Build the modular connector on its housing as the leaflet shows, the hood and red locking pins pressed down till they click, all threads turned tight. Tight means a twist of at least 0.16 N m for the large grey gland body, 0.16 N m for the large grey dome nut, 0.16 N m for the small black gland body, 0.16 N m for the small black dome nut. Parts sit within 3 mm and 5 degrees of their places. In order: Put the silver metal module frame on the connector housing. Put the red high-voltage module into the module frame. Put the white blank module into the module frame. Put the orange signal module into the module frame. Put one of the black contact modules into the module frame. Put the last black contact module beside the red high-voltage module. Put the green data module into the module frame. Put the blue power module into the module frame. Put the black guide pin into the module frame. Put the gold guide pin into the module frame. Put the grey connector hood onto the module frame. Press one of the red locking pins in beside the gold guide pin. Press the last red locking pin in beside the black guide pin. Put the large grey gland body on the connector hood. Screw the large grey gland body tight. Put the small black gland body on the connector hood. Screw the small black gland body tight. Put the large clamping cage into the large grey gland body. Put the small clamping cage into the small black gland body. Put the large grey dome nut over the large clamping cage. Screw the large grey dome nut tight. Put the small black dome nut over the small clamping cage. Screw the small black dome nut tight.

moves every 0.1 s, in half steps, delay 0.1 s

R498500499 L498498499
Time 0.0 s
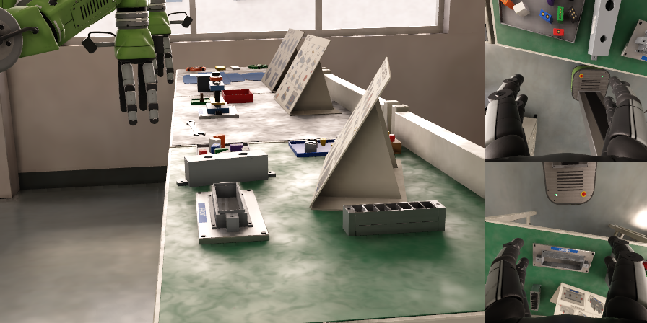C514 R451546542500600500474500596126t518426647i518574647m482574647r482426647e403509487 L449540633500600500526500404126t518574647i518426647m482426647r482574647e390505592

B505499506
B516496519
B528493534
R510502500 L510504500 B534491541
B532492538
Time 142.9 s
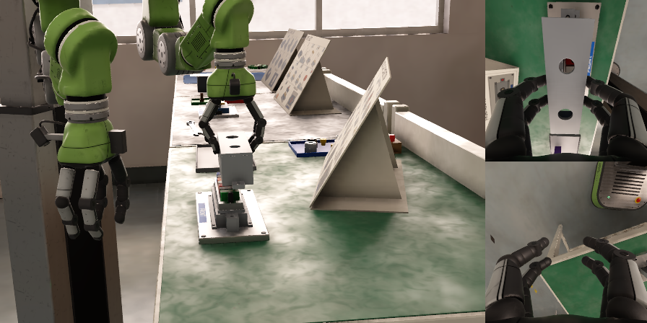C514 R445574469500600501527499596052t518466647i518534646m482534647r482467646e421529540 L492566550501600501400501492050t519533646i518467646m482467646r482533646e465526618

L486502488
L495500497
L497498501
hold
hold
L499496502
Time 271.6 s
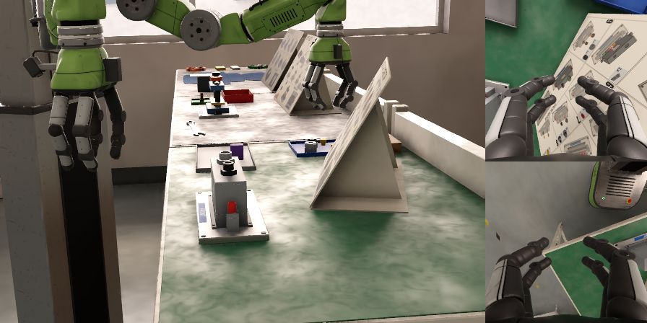C514 R445549469500600501527499596052t518466647i518534646m482534647r482467646e421505540 L551558624501600499591499541034t518525647i518475647m482476647r482524646e478515642

L523520622501430496500
L519528622499432497500
L518536619499432497500
L519548614501434496500
L520558606499436494500
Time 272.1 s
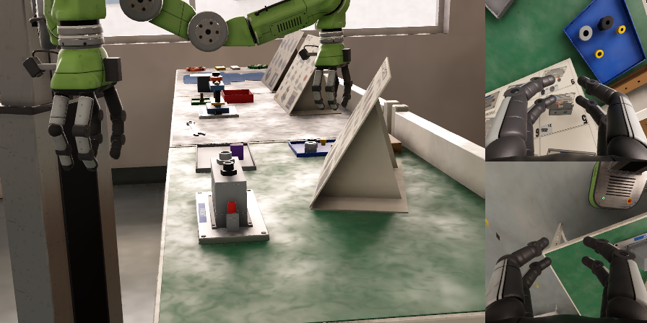C514 R445549469500600501527499596052t518466647i518534646m482534647r482467646e421505540 L557565657504600499548499588033t518525647i518475647m482476647r482524646e480517650

L526574590498442496500
L531582572499450497500
L530572545501462496500
L524552519501476496500
L515532503502488497500
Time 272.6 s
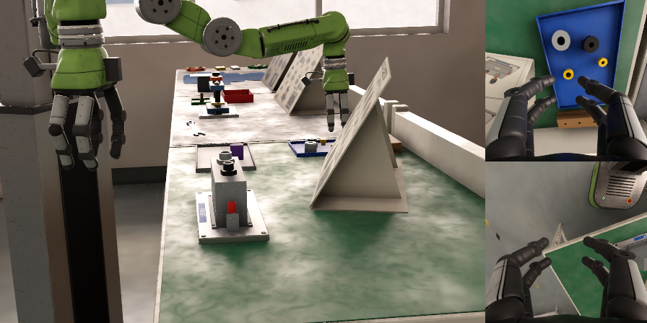C514 R445549469500600501527500596052t518466647i518534646m482534647r482467646e421505540 L564584676506600499505501600033t518525647i518475647m482476647r482524646e487520655

L507516500502494497500
hold
hold
hold
hold
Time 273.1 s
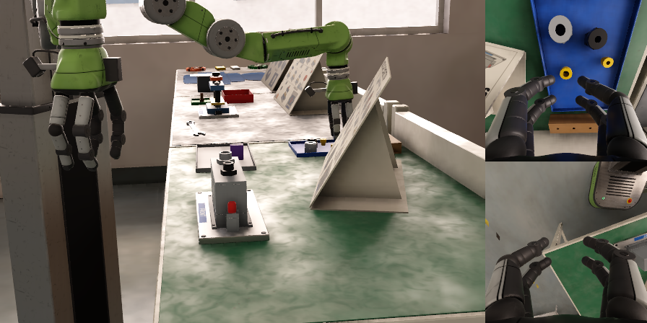C514 R445549469500600500527500596052t518466647i518534646m482534647r482467646e421505540 L566588676507600500500500600033t518525647i518475647m482476647r482524646e487521655

hold
hold
hold
L499498497
hold
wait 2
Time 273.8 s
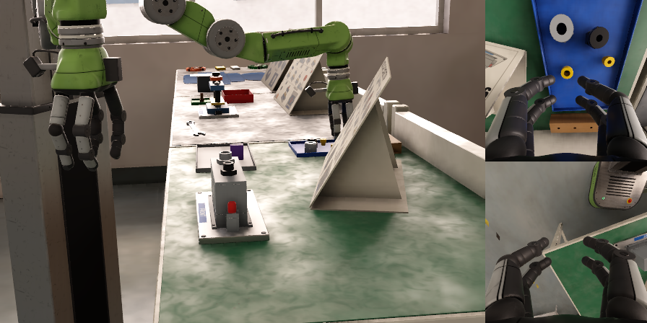C514 R445549469500600501527500596052t518466647i518534646m482534647r482467646e421505540 L566588676507600500500500600033t518525647i518475647m482476647r482524646e487521655

L497514501
L497528501499500502500
L497532501
L497526501
L498514499
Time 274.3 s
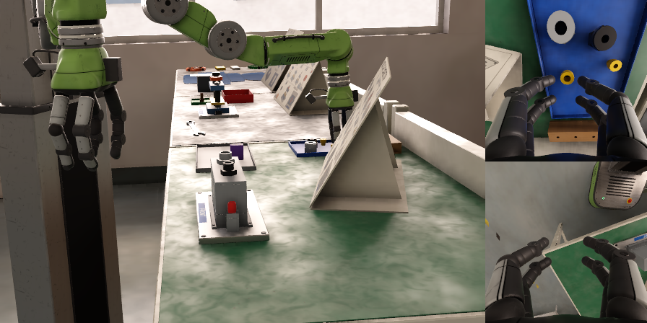C514 R445549469500600501527500596052t518466647i518534646m482534647r482467646e421505540 L566594676506600500500500600033t518525647i518475647m482476647r482524646e488522656

L498504499
hold
hold
Lt500497500i500503500m500503500r500498500
Lt500492500i500509500m500508500r500492500
Lt500488500i500513500m500512500r500488500
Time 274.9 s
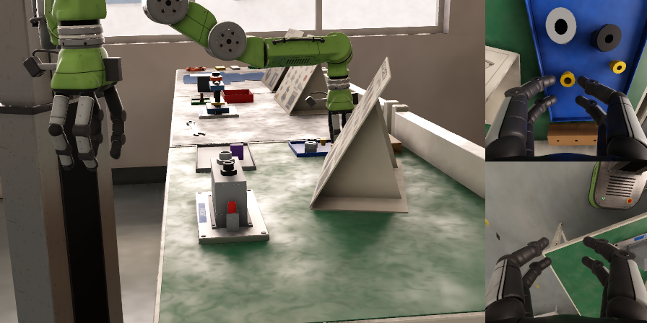C514 R445549469500600501527500596052t518466647i518534646m482534647r482467646e421505540 L566594676506600500500500600027t518521647i518478647m482479647r482522647e488522656

Lt500494500i500506500m500505500r500494500
Lt500494498i500509496m500509497r500492497
Lt500488494i500520490m500516492r500484492
Lt500481490i500528485m500524487r500477487
Li500526487m500517490r500483491
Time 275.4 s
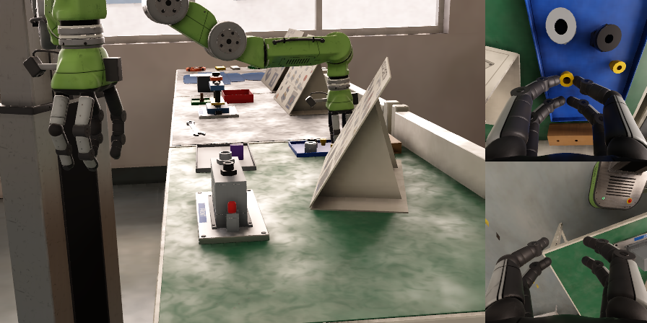C514 R445549469500600501527500596052t518466647i518534646m482534647r482467646e421505540 L566594676506600500500500600015t518516646i518484646m482495642r482506642e488522656

L497494501t500480491i500527487m500516492r500484492
L497476501r500485493
L497450498
L491420492
L482400480
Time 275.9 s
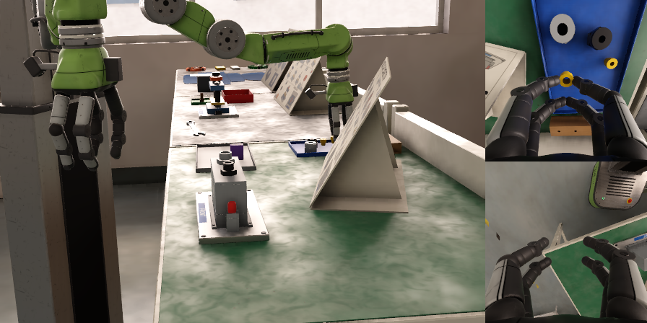C514 R445549469500600500527500596052t518466647i518534646m482534647r482467646e421505540 L565584675507600500500500600015t518515646i518484646m482495642r482506642e486520655

L475396461
L473404440
L473422419
L477438402
L481456390e488488472
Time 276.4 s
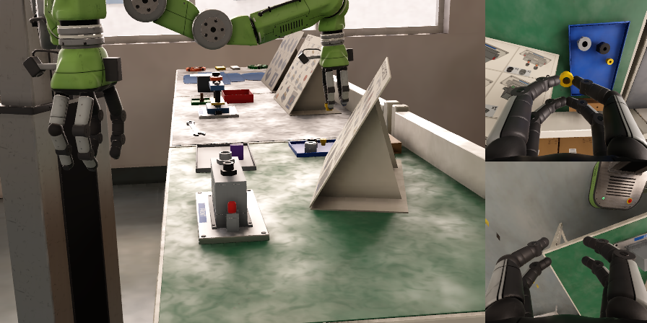C514 R445549469500600500527500596052t518466647i518534646m482534647r482467646e421505540 L559561657507600500500500600015t518515646i518484646m482495642r482506642e479513649

Re500504500 L482470384e493488471
L482480381
L481488383
L475496381
L470498380
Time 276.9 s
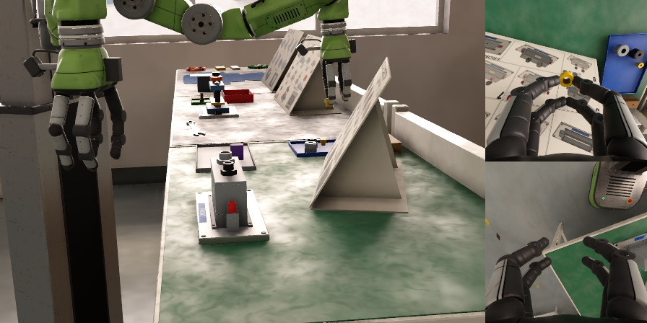C514 R445549469500600500527500596052t518466647i518534646m482534647r482467646e421505540 L555556625507600501500499600015t518515646i518484646m482495642r482506642e477511641

L461502384
L455504389
L444506394
L433506399
L423508407
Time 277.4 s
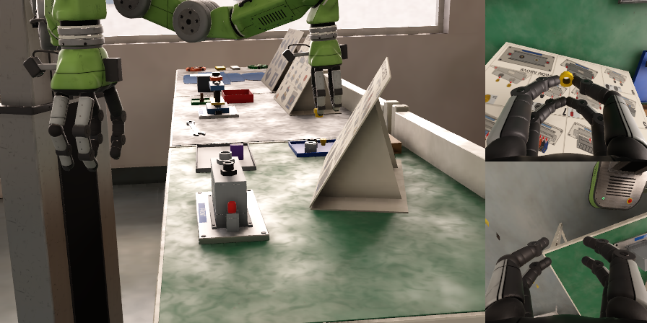C514 R445549469500600501527500596052t518466647i518534646m482534647r482467646e421505540 L542557595507600501500499600015t518515646i518484646m482495642r482506642e473509634

L415508415e473508489
Re500494500 L409506421e485510494
L403506426e473512494
L398504433e473508496
L396506439e473502496
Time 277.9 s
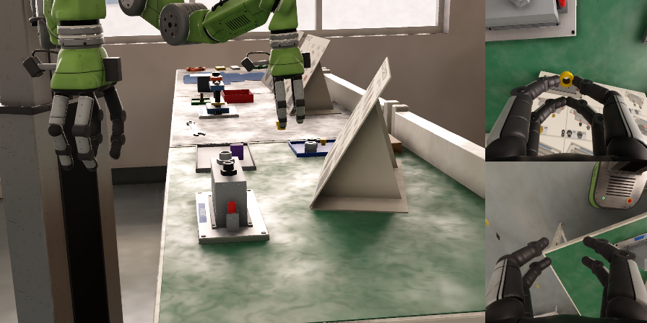C514 R445549469500600501527499596052t518466647i518534646m482534647r482467646e421505540 L518559573507600500500500600015t518515646i518484646m482495642r482506642e465511632

L396504439
L399506443
L421506456
L448504469
L471502482
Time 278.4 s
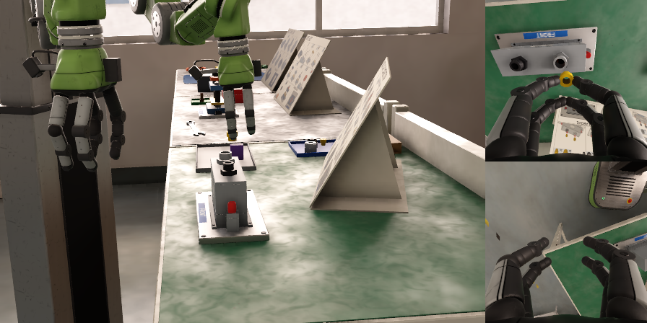C514 R445549469500600501527499596052t518466647i518534646m482534647r482467646e421505540 L496561559507600500500500600015t518515646i518484646m482495642r482506642e461510629

L483500493
hold
L496498502499500502500
hold
hold
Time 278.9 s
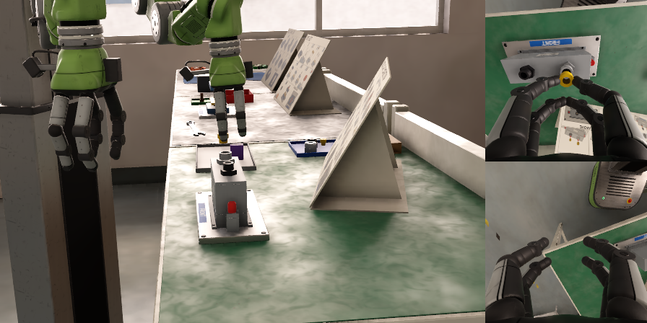C514 R445549469500600501527499596052t518466647i518534646m482534647r482467646e421505540 L493561558506600500500500600015t518515646i518484646m482495642r482506642e461510629

L501500503
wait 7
L499498504
hold
hold
L498500503
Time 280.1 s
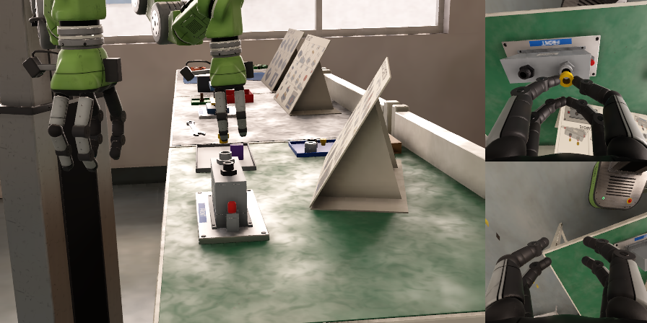C514 R445549469500600501527499596052t518466647i518534646m482534647r482467646e421505540 L494561558506600500500500600015t518515646i518484646m482495642r482506642e461510629

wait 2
L502500501
L504504501503500499500
L503508502
L501510503
L498510503
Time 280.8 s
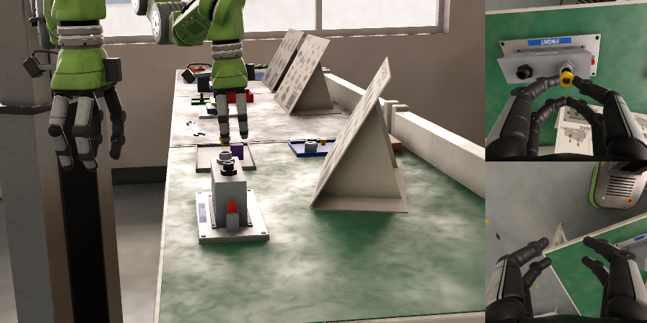C514 R445549469500600501527499596052t518466647i518534646m482534647r482467646e421505540 L494563558506600501500499600015t518515646i518484646m482495642r482506642e461510628

L498508503500500500500
L498510503
L499510502
L499506502i500527488
L499504502
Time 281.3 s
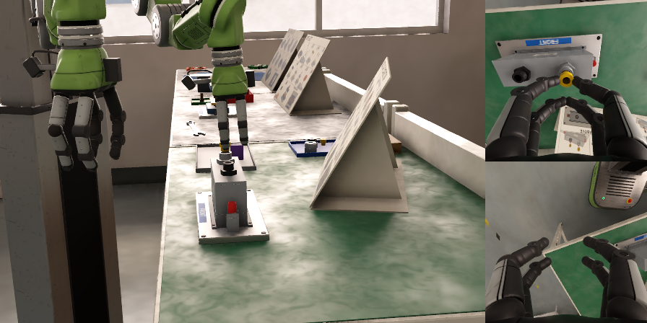C514 R445549469500600501527499596052t518466647i518534646m482534647r482467646e421505540 L494565558506600501500499600015t518515646i518484646m482495642r482506642e461511628

hold
L499502504
L499504504
L498506503
L499508502
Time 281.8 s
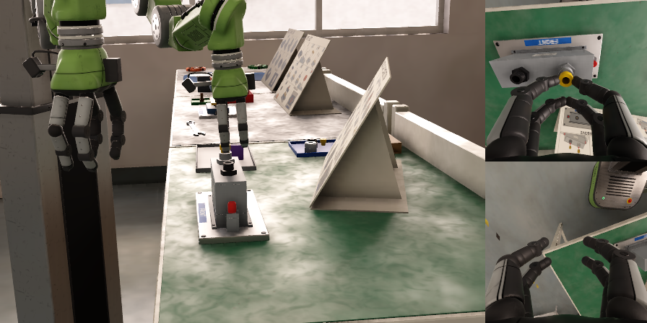C514 R445549469500600501527499596052t518466647i518534646m482534647r482467646e421505540 L494567558506600501500499600015t518515646i518484646m482495642r482506642e461512628

L499508502
L499506502
hold
hold
L499500504500502500500t500485493i500523490m500513494r500487494
L499500504500504500500t500494498i500509497m500505498r500495498
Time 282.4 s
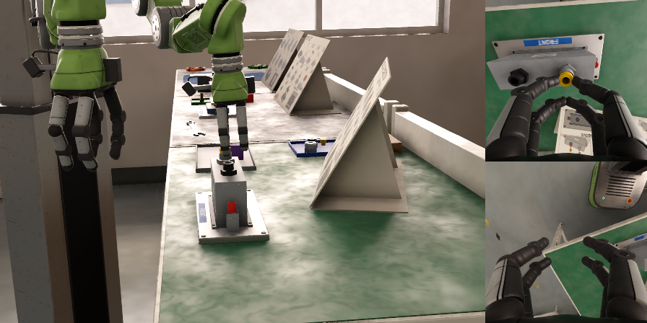C514 R445549469500600501527499596052t518466647i518534646m482534647r482467646e421505540 L494568558506600501501499600015t518515646i518484646m482495642r482506642e461512628

L499500502500502500500t500501500i500499500m500499500r500501500
L499500502500498500500t500501500
L498500503500496500500t500501500i500499500m500499500r500501500
L498496503t500502500i500498500m500498500r500502500
L501480503t500505500i500495500m500494501r500507501
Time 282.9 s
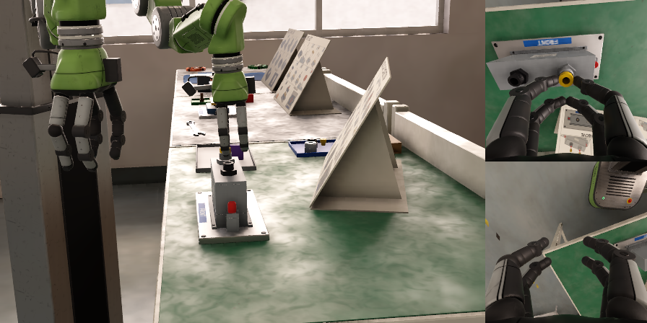C514 R445549469500600501527499596052t518466647i518534646m482534647r482467646e421505540 L494568558506600502500498600020t518517646i518481647m482493643r482508643e461512628

L504466505t500507500i500495500m500488502r500511502
L526470515t500504500m500488503r500511503
L551480528m500490502r500508502
L577484543r500505502
L595486555m500497501r500503501
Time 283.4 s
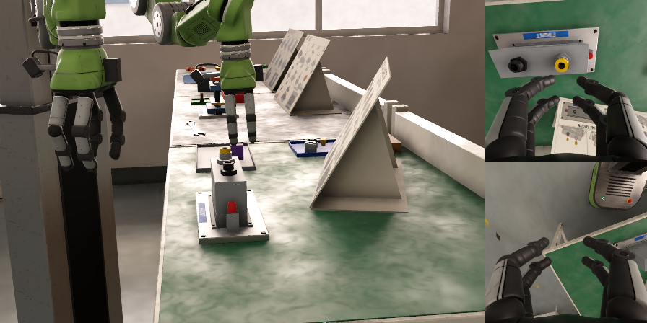C514 R445549469500600501527499596052t518466647i518534646m482534647r482467646e421505540 L502562562505600501500499600031t518523646i518476647m482479646r482521646e463510629

L600488563m500498501
L598488569
L593486576r500501500
L590484581e527506511
L584486586e525506512
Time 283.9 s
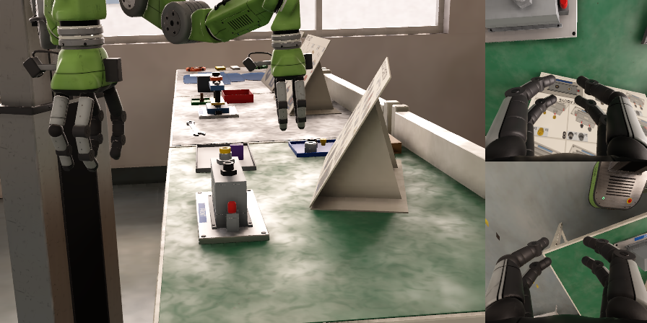C514 R445549469500600501527499596052t518466647i518534646m482534647r482467646e421505540 L528558580505600501500499600031t518523646i518476647m482477647r482523646e470510632

L579488590e524504514
Re501498498 L570488596e522504517
L564492602
L555494608
L547500612
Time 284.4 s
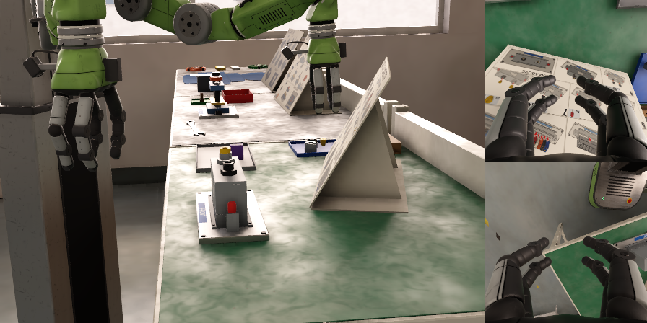C514 R445549469500600501527499596052t518466647i518534646m482534647r482467646e421505540 L548556606505600501500499600031t518523646i518476647m482477647r482523646e476511637

L538504615
L529508617
L521516618499500497500
L515524617
L510530616
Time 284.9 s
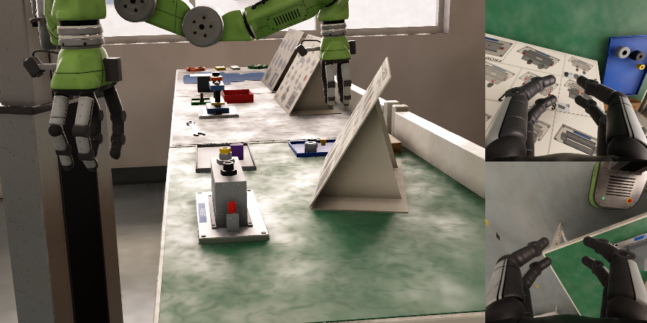C514 R445549469500600501527499596052t518466647i518534646m482534647r482467646e421505540 L556559637506600500500500600031t518523646i518476647m482477647r482523646e478514645

L506536615
L503542613
L502546610
L503554609
L504558604
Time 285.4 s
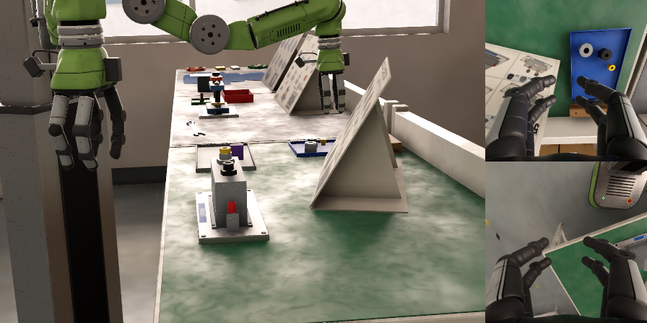C514 R445549469500600501527499596052t518466647i518534646m482534647r482467646e421505540 L557570668506600499500501600031t518523646i518476647m482477647r482523646e480519653

L508564602
L511564594
L510552570502500497500
L508536544
L505520525
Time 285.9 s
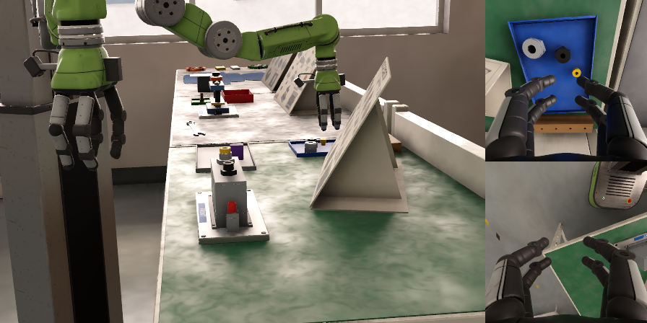C514 R445549469500600501527500596052t518466647i518534646m482534647r482467646e421505540 L560585691506600499500501600031t518523646i518476647m482477647r482523646e486522661

L502510511501500498500
L499504504
hold
L500498500
hold
